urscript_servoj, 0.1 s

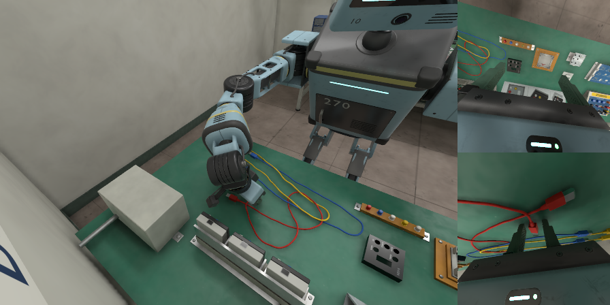R joints 120 14 -94 48 -69 103 48, 589 -137 15, -44 10 -89, -21 -98 0, 34. L joints 11 136 43 104 133 -90 40, 443 289 286, 0 0 -100, 0 100 0, 110. Torso joints 313. Base. Camera 936 49 536, -60 -46 -66, -58 81 -4
servoj([2.1020, 0.2441, -1.6387, 0.8363, -1.2113, 1.7991, 0.8303]) # right
rq_move(177) # right
servoj([0.2004, 2.3678, 0.7483, 1.8180, 2.3266, -1.5732, 0.6989]) # left
rq_move(0) # left
set_torso([0.313])
set_base([0.000, 0.000, 0.0000])

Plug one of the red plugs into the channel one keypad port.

rq_move(249) # right
